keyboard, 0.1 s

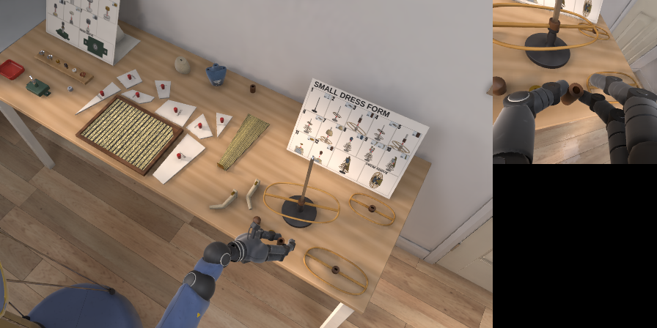R 110 1241 479, 72 58 39, 63 -32 -70, 22, tips 0 -21 177, 15 33 178, -15 15 178. Base. Camera 2087, 0 85 53, 100 0 0

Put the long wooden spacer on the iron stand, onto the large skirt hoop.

> d4 r23 w4 x15
